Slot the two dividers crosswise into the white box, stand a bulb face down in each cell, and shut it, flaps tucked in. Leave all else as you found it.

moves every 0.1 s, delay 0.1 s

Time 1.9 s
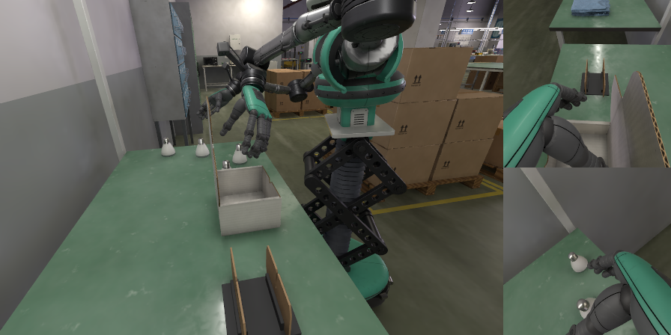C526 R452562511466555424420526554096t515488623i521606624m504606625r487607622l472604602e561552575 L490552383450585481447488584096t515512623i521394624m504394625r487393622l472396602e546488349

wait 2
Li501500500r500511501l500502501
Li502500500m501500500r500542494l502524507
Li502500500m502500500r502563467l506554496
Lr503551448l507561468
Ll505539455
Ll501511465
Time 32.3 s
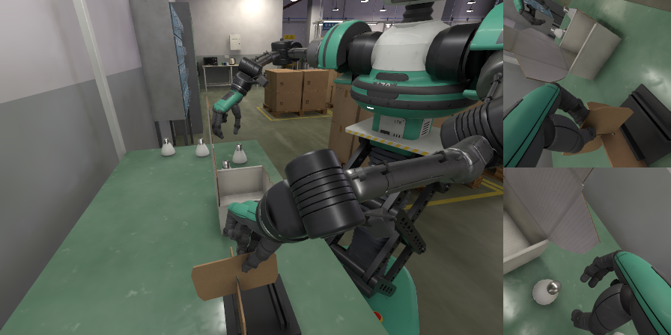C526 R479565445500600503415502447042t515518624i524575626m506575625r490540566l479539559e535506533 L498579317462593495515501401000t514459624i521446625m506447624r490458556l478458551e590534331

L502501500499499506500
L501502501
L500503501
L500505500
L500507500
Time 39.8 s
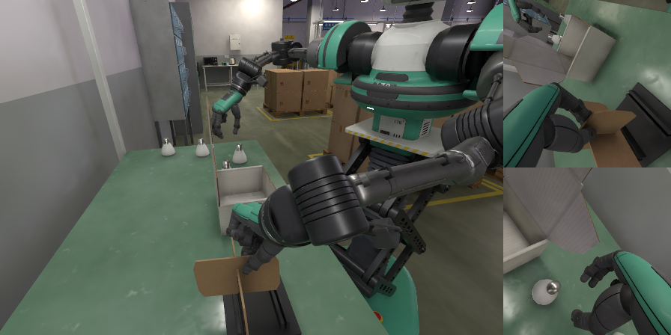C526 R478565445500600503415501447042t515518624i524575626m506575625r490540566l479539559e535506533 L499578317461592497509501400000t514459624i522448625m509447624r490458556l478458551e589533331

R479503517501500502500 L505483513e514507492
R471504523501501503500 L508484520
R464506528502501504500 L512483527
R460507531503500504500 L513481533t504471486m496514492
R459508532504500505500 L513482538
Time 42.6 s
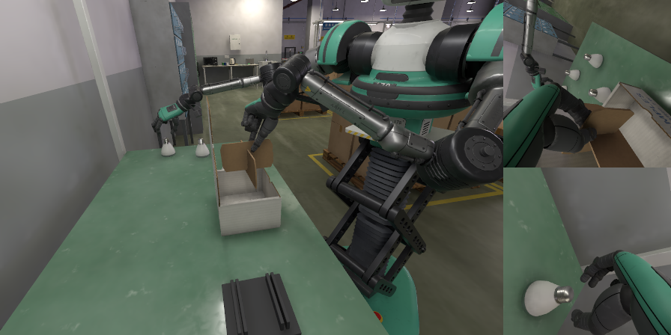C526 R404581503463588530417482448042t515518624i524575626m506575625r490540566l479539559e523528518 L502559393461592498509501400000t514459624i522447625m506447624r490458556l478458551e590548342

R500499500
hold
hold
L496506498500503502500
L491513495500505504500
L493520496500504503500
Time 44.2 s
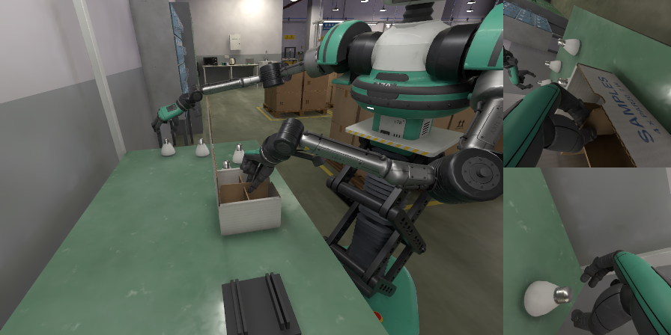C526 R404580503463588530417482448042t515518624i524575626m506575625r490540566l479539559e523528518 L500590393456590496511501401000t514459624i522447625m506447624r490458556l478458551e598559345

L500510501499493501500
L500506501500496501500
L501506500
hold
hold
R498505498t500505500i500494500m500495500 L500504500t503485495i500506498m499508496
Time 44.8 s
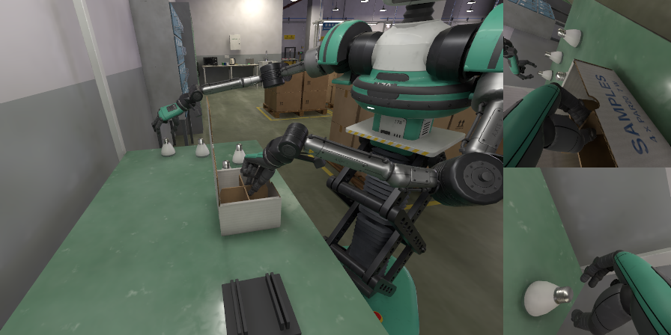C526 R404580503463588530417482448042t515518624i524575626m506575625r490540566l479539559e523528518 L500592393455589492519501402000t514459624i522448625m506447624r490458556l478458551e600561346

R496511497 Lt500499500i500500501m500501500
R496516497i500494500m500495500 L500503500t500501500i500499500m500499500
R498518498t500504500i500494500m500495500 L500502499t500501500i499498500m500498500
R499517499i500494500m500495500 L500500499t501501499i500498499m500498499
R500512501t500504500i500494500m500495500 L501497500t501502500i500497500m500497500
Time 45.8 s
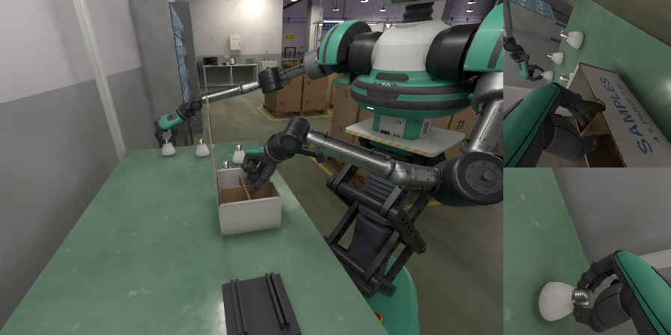C526 R403590502463588530417482448022t515524624i524561626m506562625r490540566l479539559e521532513 L501588393456589492519501402021t514471625i523436625m506435625r490459560l478459554e600560345

Rt501509499i500493499m500499499r500500499l500500499 L504478494501499498500r500500502l500500502
Rt501513497i499492498m500497498r500500497l500500497 L507482486503498497500r500500502
Ri499493498m500496498 L509485479503498497500
R500500500t501512497i499492498m500495498r500500497 L508488480503498497500r500500502l501500501
Rr500500497l501501498 L507491485502498497500
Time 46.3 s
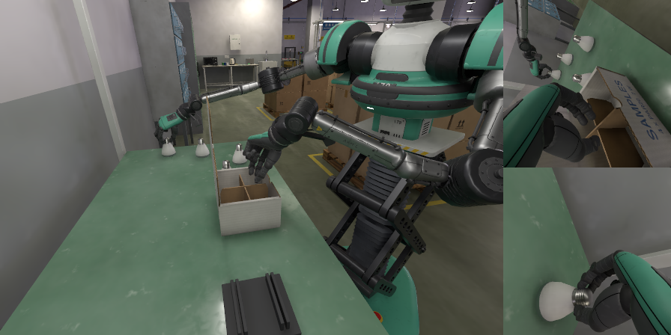C526 R403590502463588530417482448020t514526624i524561626m506561625r490540564l479540557e521532513 L504577388459591494522503402022t515472625i524435625m506435625r490459565l478460558e601558341

Ri498491498l501501498 L504495492
Rt502512497r500500497l501501498 Ll500501501
Rt502513497r500500497l500500498
Rl500500498
Rt502514497i499491497r500501497l500500498
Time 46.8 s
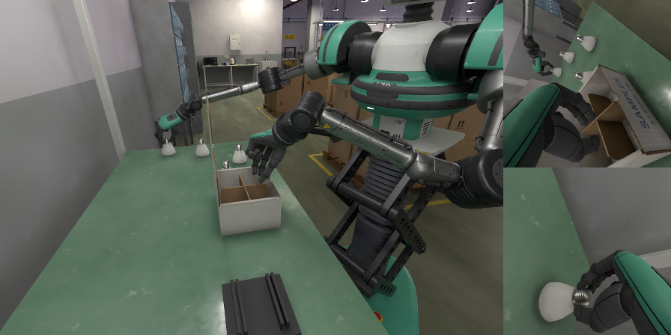C526 R403590502463588530417482448020t514526624i524560626m507560625r490540560l479541554e521532513 L506575384462592495523504403022t515472625i524435625m506435625r490459566l479461559e602557339

Rl500501498
hold
R500501501t503515497i498491497r500501499
hold
Rt503516496i498490496m499495498r499501499
Rr499501499
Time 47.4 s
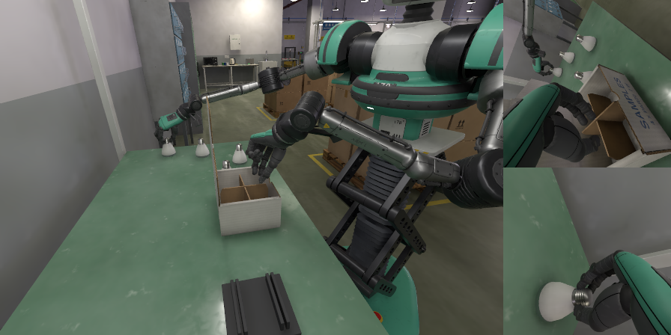C526 R403590502463588530417482448019t515526625i525560626m506560625r490542557l478541551e521532513 L506575384462592495523504403022t515472625i524435625m506435625r490459566l479461560e602557339

hold
R500496500r500501499 L500499500501500499500
R501486499 L500499499
R505481497500499501500 L500498498502498498500
R511483493499498501500 L501497496504497496500
R518487489499497502500 L501495493506495493500
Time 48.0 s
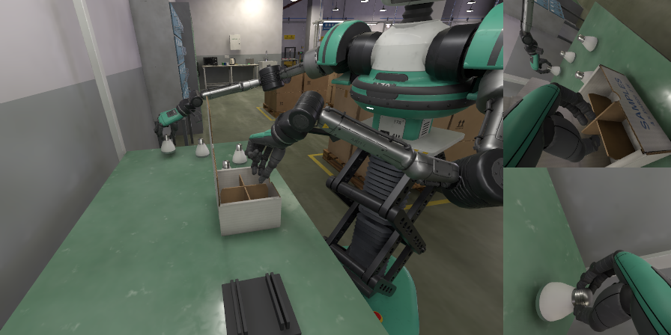C526 R404585501462587530417482447019t515526624i525560626m506560625r490543556l478542551e522530516 L506574383464593496525506403022t515472625i524435625m506435625r490459566l479461560e602557339

R525488485499496502500 L501494491508493490500
R531487481499495502500 L501493490510492489500
R534486479499495501500i497489496m500496499 L501492489510492488500
R536486477499494501500 L501492488510492488500
R536486476499494500500 L501493487511491488500
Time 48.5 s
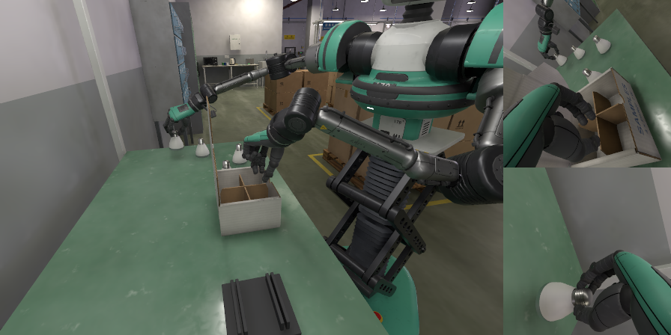C526 R419578492457586525422478441019t515526624i525560626m506560625r490543556l478542551e531519529 L507571378483598508540515409022t515472625i524435625m506435625r490459566l479461560e599555338

R537485475500493500500 L500493487511491487500
R538485474500493499500 L500493488511491487500
R538485473501493499500 L500493488510491488500
R538485473501492499500 L500493488510491488500
R538484472501492498500e510480504 L499493487510491488500
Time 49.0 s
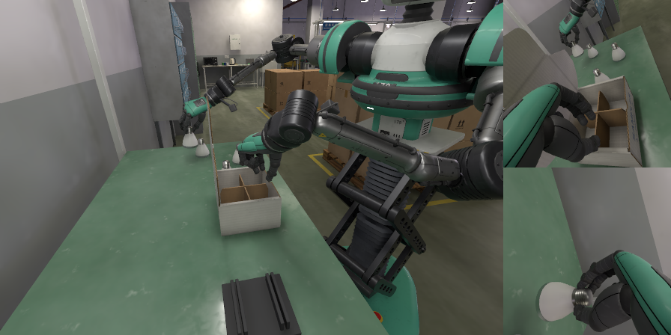C526 R439571478454586521430479431019t515526624i524560626m506560625r490543556l478542551e537502534 L508567373503596527558520421022t515472625i524435625m506435625r490459566l479461560e597552338

R538484471502492498500 L499493488510491488500
R537485469502492498500 L498493488510491488500
R536487468502492497500 L498493487511491487500
R535487466502492497500 L498493487511491487500
R534488464502492497500 L498493487510491488500
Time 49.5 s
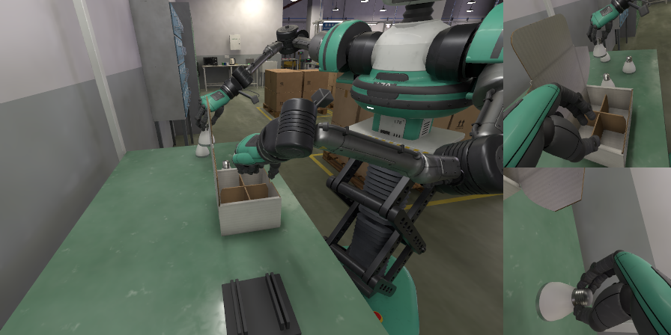C526 R459563461454587517441484421019t515526625i524560626m506560625r490543556l478542551e541494536 L507563367518586547575519437022t515472625i524435625m506435625r490459566l479461560e594549338

R533489463502492497500 L499493487510491488500
R531490463501492498500 L499493486510491488500
R529491461501493498500 L498493486510492488500
R526493460501494498500 L498493486510492488500
R524494459500494498500 L498493487510491487500
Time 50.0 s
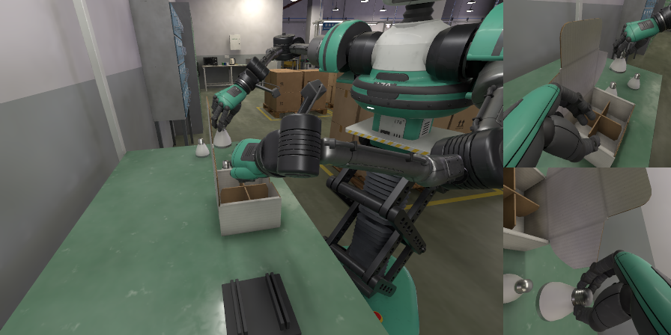C526 R475558440456589513452489413019t515526625i524560626m506560625r490543556l478542551e537501534 L507559360527570566587510453022t515472625i524435625m506435625r490459566l479461560e592546337

R522495458500494498500 L498493486510491487500
R520497456500494499500i497488496 L499493486511491488500
R517500455499495500500 L499493486511492488500
R515501454498495500500 L499493486510492487500
R513502453498495500500 L499492486510492487500
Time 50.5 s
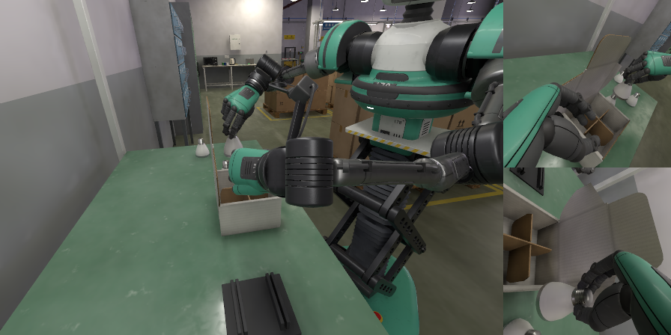C526 R486557416456590508461490408019t515526625i523560626m506560625r490543556l478542551e526531520 L506555353530549582595496468022t515472625i524435625m506435625r490459566l479461560e591543336

R510504453498496501500 L500492486510491487500
R508506452498497501500 L500492486510491487500
R506508453497497502500e493517458 L500493486510492488500
R504509455496498502500 L501493486509493489500
R502508463496499502500 L501494489508494490500
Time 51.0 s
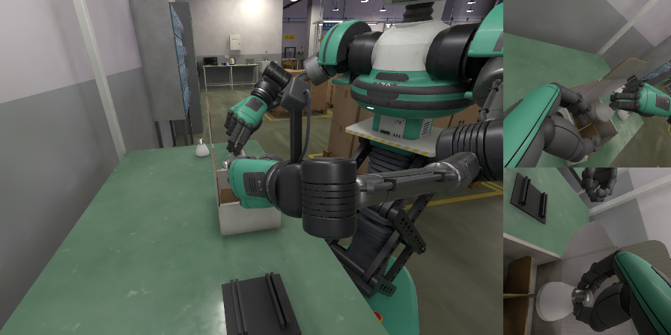C526 R490560390454589502468486406019t515526625i523560626m506560625r490543556l478542551e520546495 L505550346525525594596478481022t515472625i524435625m506435625r490459566l479461560e591541334

R500506472497499502500 L500495493506495492500
R500504483m501497499 L500496496504497495500
R500501494
hold
hold
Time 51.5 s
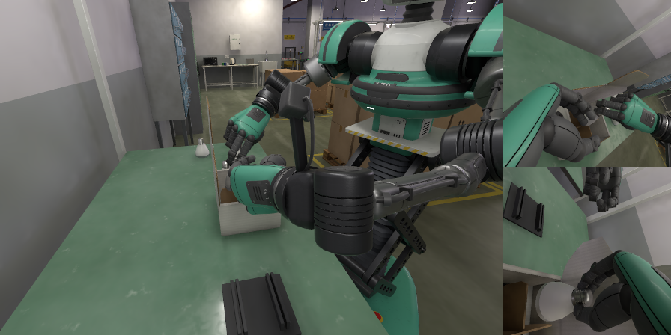C526 R490563379452588499469483406019t515526625i523561626m507560625r490543556l478542551e519550484 L505547343521516597594470485022t515472625i524435625m506435625r490459566l479461560e591540333

hold
R493505499501500499500
R487511498502499497500
R490518498
R497524499500500499500
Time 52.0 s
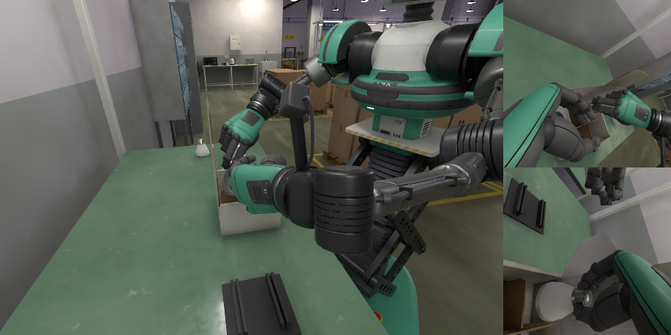C526 R487566379455589500470485406019t515526625i523561626m507560625r490543556l478542551e519550483 L505548343521516597594470485022t515472625i524435625m506435625r490459566l479461560e591540333

R501531500
R501534501
R501535501
R500533500
R500526500
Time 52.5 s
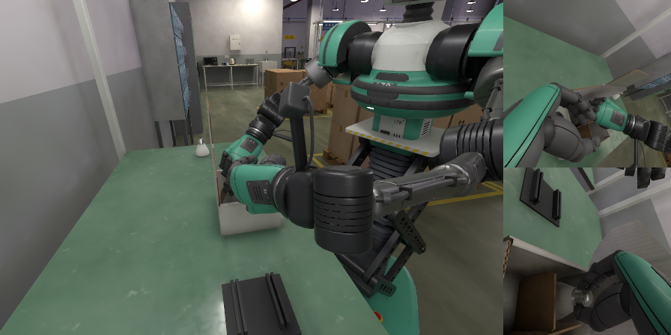C526 R487583379455589500469485406019t515526625i523561626m507560625r490543556l478542551e523555486 L505548343521516596594470485022t515472625i524435625m506435625r490459566l479461560e591540333

R501518500
R501509500
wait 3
R500500500t501508498i499493498m500499499
R500499500t501500500i500500501m500499500
Rt500499500i500501500m500501500
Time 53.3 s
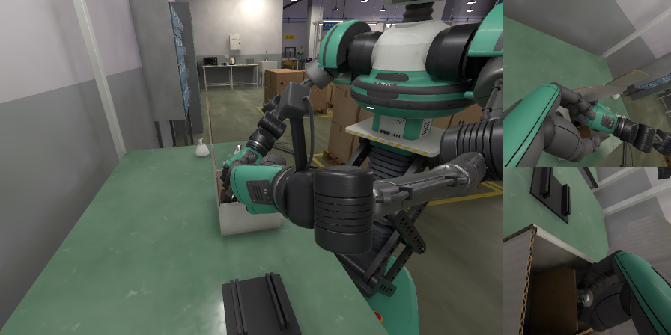C526 R487590379455589500469485406020t515526624i523561626m507560625r490543556l478542551e526557486 L505548343521516597594470485022t515472625i524435625m506435625r490459566l479461560e591540333

R500496500t500499500i500502500m500502500
R500485500t500498500i500502499m500503500
R500474501t500498500i500503500m500503500
R501471506t500493500i500510499m500510500r500499504l500499502e491489504
R500473514t500492500i500512500m500512500l500498505 L501499499500499500500
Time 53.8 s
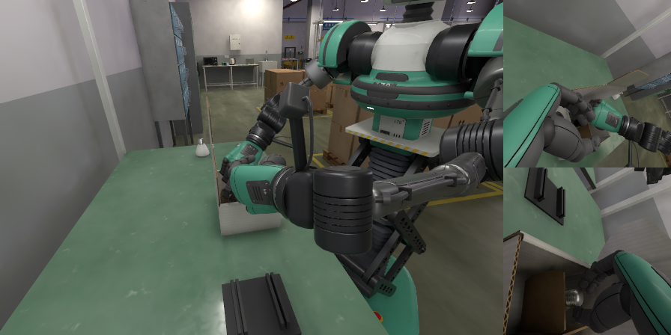C526 R487584379455589500469485406026t515523625i524564626m507564625r490543556l478542551e524556486 L505548343521516597594470485022t515472625i524435625m506435625r490459566l479461560e591540333

R500475527501501500500t500495500r500497504l500499504 L502499498500498500500
R500476538t500499500i500504500r500499505 L502498497500498500500
R501477544501502499500t500502500r500499505l500500502 L503498496500497500500
R500476547501502499500r500500504 L503499496500497500500
R498476547502502499500 L503499495500497500500e509504495
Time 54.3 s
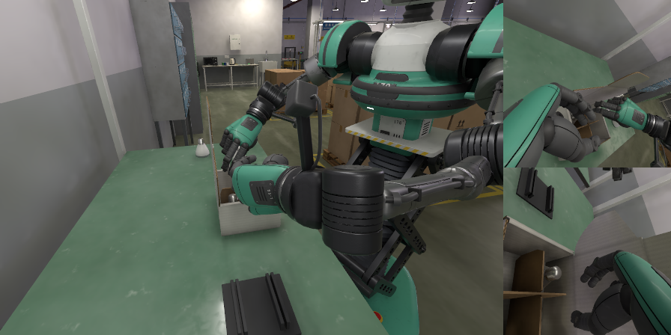C526 R487571394455589501468485406043t515517625i524575626m507575626r490540563l478540556e522548500 L506547342518516597595470488022t515472625i524435625m506435625r490459566l479461560e593542332

R497476546502503499500r500500502l501500502 L503498495500497501500e509503495
R494477546502504499500 L503500494500496500500
R491478546503504499500r500500501 L504499494500496500500
R487480546503504499500 L504499493500497500500
R483482544503504500500l500499501 L505500492500497501500
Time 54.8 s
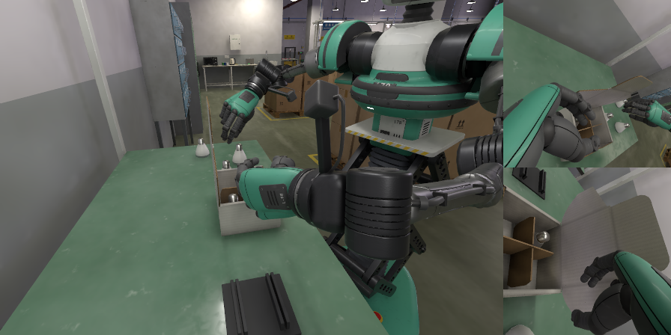C526 R485558420457590507462489408042t515518625i524575626m507575626r490540566l479540559e527528522 L507547339511516598595470494022t515472625i524435625m506435625r490459566l479461560e598545330

R476488542503505500500 L505501491500497500500
R470493540503505500500 L505500490500497500500
R464499536503505501500 L505500489500497500500
R460506531503505501500 L505501490500497500500
R457513525503505501500 L505501491500498500500
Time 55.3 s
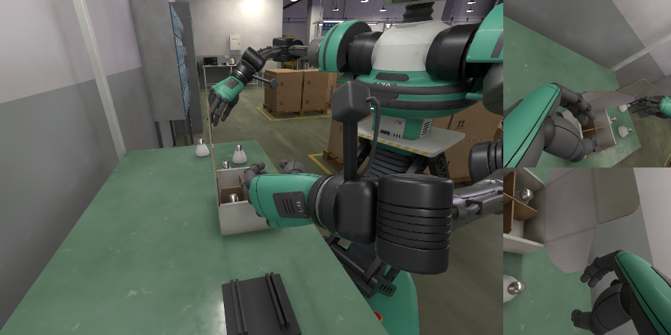C526 R471553442457589515454493411042t515518625i524575626m507575626r490540566l478539559e536502534 L510547334506516599596470499022t515472625i524435625m506435625r490459566l479461560e602546329

R456517521502505501500 L505501491500498500500
R455521518502505502500 L505501491500498500500
R455523515502504503500 L505500492
R456525512501504503500e487537484 L505500493500499500500
R457526509501504502500e486533481 L505500494500498500500
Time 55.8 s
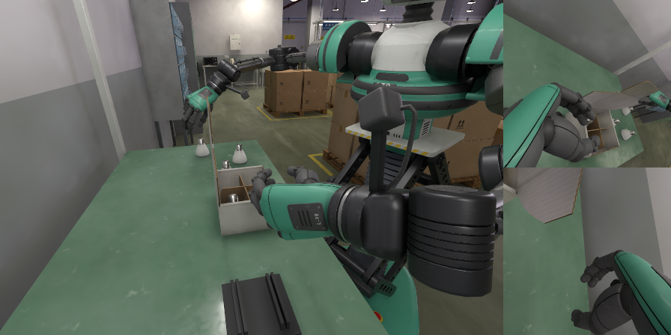C526 R447562454457587522447495415042t515518625i524575626m507575626r490540566l478539559e532514531 L512547329502516599595470503022t515472625i524435625m506435625r490459566l479461560e604547327

R457527507501503502500e487533478 L505500494
R459527506501503503500 L505500494500499500500
R467523504 L503499496500499500500
R477517502500501502500 L503500498
R488508501
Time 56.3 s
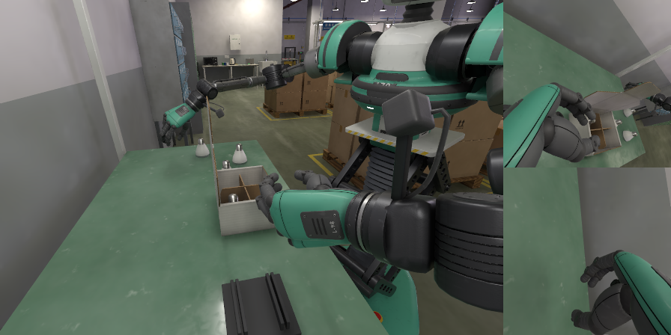C526 R425576458456586525442494419042t515518625i524575626m507575626r490540566l478539559e525530519 L514548326499516599595470505022t515472625i524435625m506435625r490459566l479461560e607547326

L501499499
R500499499
hold
hold
R500500500
B499502495
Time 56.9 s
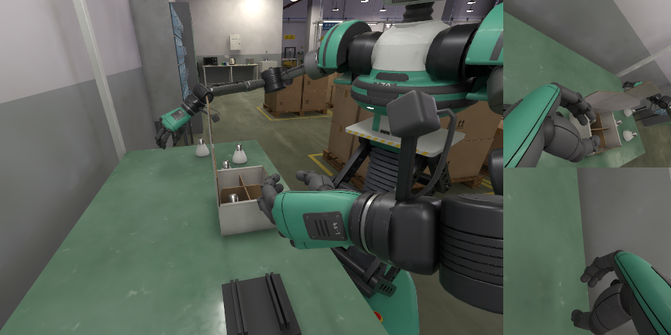C526 R422578459455585526442493419042t515518625i524575626m507575626r490540566l478539559e524533517 L515548326499516599595470506022t515472625i524435625m506435625r490459566l479461560e607547326

B496507481
B492514463
B489520449
B488522444
B489520447
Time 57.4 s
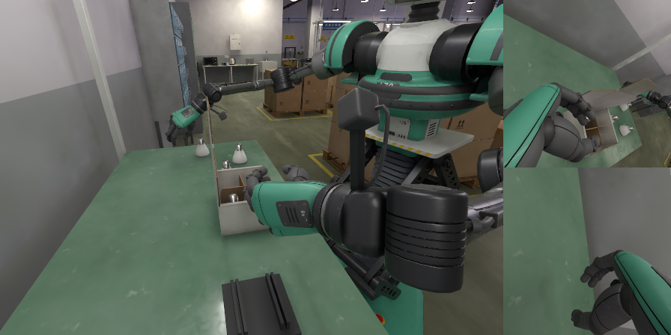C526 R430578475457585530434494425042t515518625i524575626m507575626r490540566l478539559e538533522 L510548333509516598595470496022t515472625i524435625m506435625r490459566l479461560e602547325

B492516458
L498501501500499499500 B495509475
hold
hold
hold
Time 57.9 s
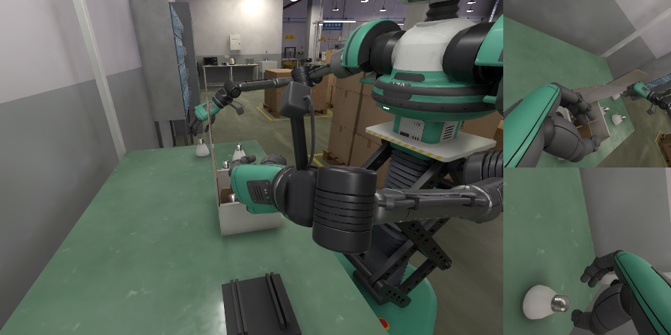C526 R445578493461585535425493434042t515518625i524575626m507575626r490540566l478539559e557533528 L505548343521516596594470485022t515472625i524435625m506435625r490459566l479461560e596547323

hold
hold
R501501505
R501504510
R500505512
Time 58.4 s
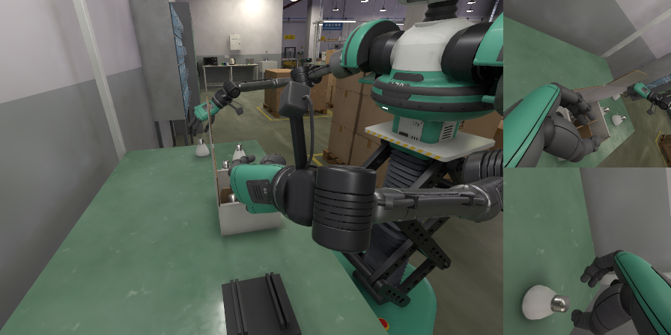C526 R444578494461585535426493434042t515518625i524575626m507575626r490540566l478539559e557532528 L505547343521516597594470485022t515472625i524435625m506435625r490459566l479461560e596547323

R500504510
R501502506500501500500
hold
hold
hold
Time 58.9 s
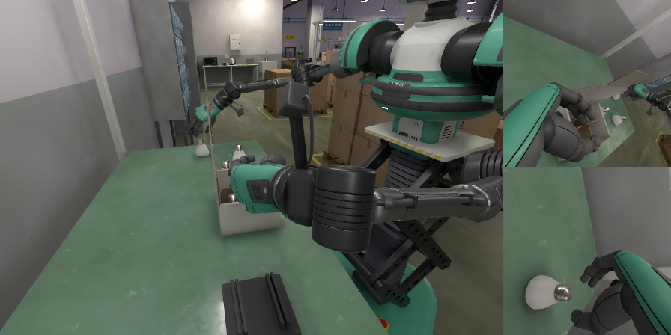C526 R444580498462585535425493434042t515518625i524575626m507575626r490540566l478539559e558532529 L505548343521516597594470485022t515472625i524435625m506435625r490459566l479461560e596547323

R498505499t500503500i500496500m499497500
R496512498t500506500i500494500m499494500
R497517498i500494500
R499518499t500505500i500494500m500495500
R500515500t500505500i500494500m500495500
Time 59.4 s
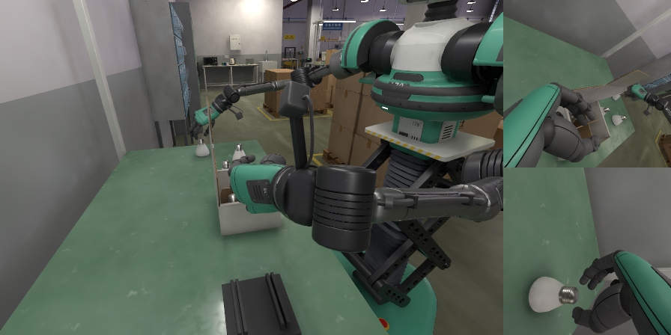C526 R443584497462585535425493434032t515523625i524570626m506571626r490540566l478539559e557534527 L505548343521516597594470485022t515472625i524435625m506435625r490459566l479461560e596547323

R500512500t500505500i500494500m500495500
Rt500505500i500494500m500494500
Rt500500499i500498500m500494500
Ri500499499m500494499
R500501501t501506499i500495499m500499499
